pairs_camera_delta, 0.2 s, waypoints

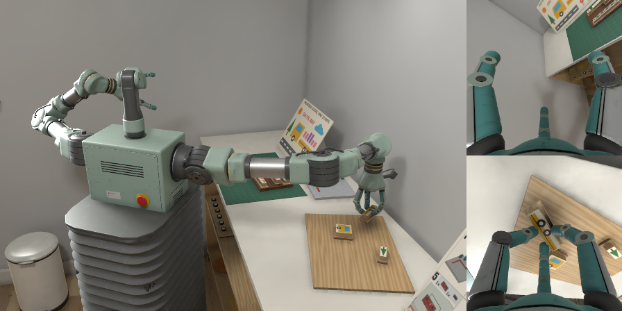R 465 185 1500, 1 92 40, -15 40 -90, 26, tips 0 -19 146, 19 11 147, -18 11 146. L -351 -250 1777, 75 11 66, 40 71 -58, 142, tips 0 82 147, 71 -41 147, -71 -41 147. Base. Camera 846, -1 -92 -40

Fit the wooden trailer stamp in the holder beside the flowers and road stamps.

R: position x=+0 y=-9 z=-3 rotation rx=+2.7 ry=+2.9 rz=-0.4 grip=-15 thumb thumb_x=+0 thumb_y=+2 thumb_z=-1 index index_x=-4 index_y=-2 index_z=-2 middle middle_x=+2 middle_y=+0 middle_z=+0 | L: position x=+0 y=+0 z=+0 rotation rx=+0.0 ry=+0.0 rz=-0.1 | base forward=+0 left=+0 turn_left=+0.0
